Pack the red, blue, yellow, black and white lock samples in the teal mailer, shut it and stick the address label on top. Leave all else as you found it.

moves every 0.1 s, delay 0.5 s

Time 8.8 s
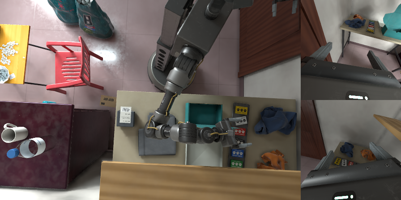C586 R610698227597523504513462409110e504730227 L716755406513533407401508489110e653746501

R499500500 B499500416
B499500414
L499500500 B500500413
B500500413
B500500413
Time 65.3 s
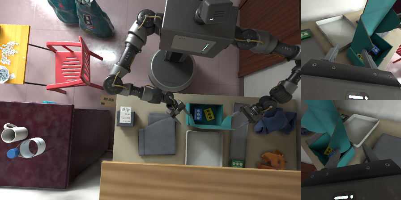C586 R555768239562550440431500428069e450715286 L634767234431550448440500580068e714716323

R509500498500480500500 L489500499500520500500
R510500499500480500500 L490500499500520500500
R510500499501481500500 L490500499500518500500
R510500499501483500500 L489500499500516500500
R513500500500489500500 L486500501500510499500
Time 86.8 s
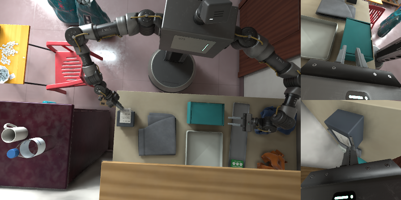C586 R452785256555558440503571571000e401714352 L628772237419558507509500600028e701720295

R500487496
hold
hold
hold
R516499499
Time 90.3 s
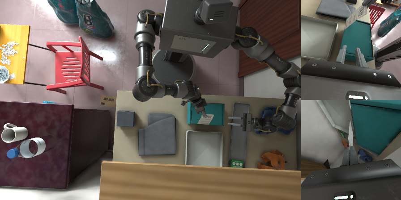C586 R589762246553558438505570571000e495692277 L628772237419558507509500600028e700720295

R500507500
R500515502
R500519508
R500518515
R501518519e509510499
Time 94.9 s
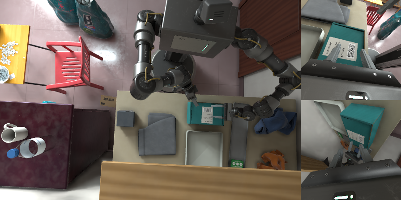C586 R573760266553558438505571571050e491684279 L605777253418557505507501600060e702727298

hold
hold
hold
hold
hold
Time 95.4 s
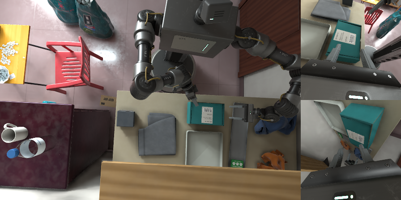C586 R573760267553558438505571571050e491684279 L629765251418557505507501600060e708718309

hold
hold
hold
hold
hold
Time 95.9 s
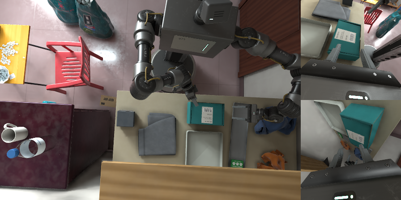C586 R573760266553558438505571571050e491684279 L631764251418557505507500600060e709718309

hold
hold
hold
hold
hold
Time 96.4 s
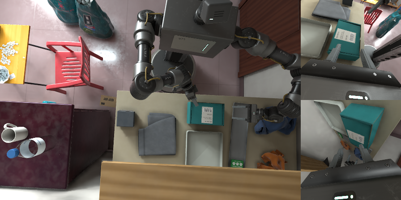C586 R573760267553558438505571571050e491684279 L631764251418557505507500600060e709718309

done
